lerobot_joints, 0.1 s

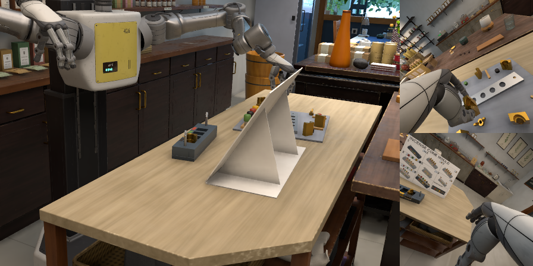R joints 94 130 -79 115 -72 66 -172, 398 -493 1139, 0 0 -100, 100 0 0, 104, tips 9 -10 133, 25 112 135, 6 113 135, -11 113 131. L joints 77 82 -83 124 53 -75 96, 632 372 962, 0 0 -100, -88 -48 0, 17, tips 15 -27 134, 17 -74 135, 7 -48 68, -11 -45 61. Torso joints 650. Base. Camera 1367 -1226 1337, -54 78 -31, 81 58 4
{"right_j1.pos": 93.5, "right_j2.pos": 130.0, "right_j3.pos": -78.6, "right_j4.pos": 115.1, "right_j5.pos": -72.1, "right_j6.pos": 65.7, "right_j7.pos": -172.5, "right_grip.pos": 100, "right_thumb_x.pos": 8.8, "right_thumb_y.pos": -10.0, "right_thumb_z.pos": 133.1, "right_index_x.pos": 24.9, "right_index_y.pos": 112.3, "right_index_z.pos": 134.9, "right_middle_x.pos": 6.5, "right_middle_y.pos": 112.7, "right_middle_z.pos": 135.3, "right_ring_x.pos": -11.4, "right_ring_y.pos": 113.1, "right_ring_z.pos": 131.3, "left_j1.pos": 77.1, "left_j2.pos": 82.3, "left_j3.pos": -83.2, "left_j4.pos": 123.6, "left_j5.pos": 53.3, "left_j6.pos": -74.9, "left_j7.pos": 96.5, "left_grip.pos": 17, "left_thumb_x.pos": 14.7, "left_thumb_y.pos": -27.3, "left_thumb_z.pos": 134.1, "left_index_x.pos": 17.0, "left_index_y.pos": -73.8, "left_index_z.pos": 135.2, "left_middle_x.pos": 7.1, "left_middle_y.pos": -47.8, "left_middle_z.pos": 68.3, "left_ring_x.pos": -11.0, "left_ring_y.pos": -45.4, "left_ring_z.pos": 60.6, "t1.pos": 650.0, "forward.pos": 0.0, "left.pos": 0.0, "turn_left.pos": 0.0}

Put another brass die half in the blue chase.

{"right_j1.pos": 93.5, "right_j2.pos": 130.0, "right_j3.pos": -78.7, "right_j4.pos": 115.1, "right_j5.pos": -72.0, "right_j6.pos": 65.6, "right_j7.pos": -172.5, "right_grip.pos": 100, "right_thumb_x.pos": 8.8, "right_thumb_y.pos": -9.9, "right_thumb_z.pos": 133.1, "right_index_x.pos": 24.9, "right_index_y.pos": 112.2, "right_index_z.pos": 134.9, "right_middle_x.pos": 6.5, "right_middle_y.pos": 112.7, "right_middle_z.pos": 135.4, "right_ring_x.pos": -11.4, "right_ring_y.pos": 113.0, "right_ring_z.pos": 131.4, "left_j1.pos": 79.7, "left_j2.pos": 76.1, "left_j3.pos": -83.9, "left_j4.pos": 127.2, "left_j5.pos": 53.0, "left_j6.pos": -80.8, "left_j7.pos": 102.7, "left_grip.pos": 2, "left_thumb_x.pos": 15.7, "left_thumb_y.pos": -46.8, "left_thumb_z.pos": 129.1, "left_index_x.pos": 18.4, "left_index_y.pos": -56.0, "left_index_z.pos": 130.2, "left_middle_x.pos": 7.1, "left_middle_y.pos": -48.0, "left_middle_z.pos": 68.0, "left_ring_x.pos": -10.9, "left_ring_y.pos": -45.3, "left_ring_z.pos": 60.5, "t1.pos": 650.4, "forward.pos": 0.0, "left.pos": 0.0, "turn_left.pos": 0.0}
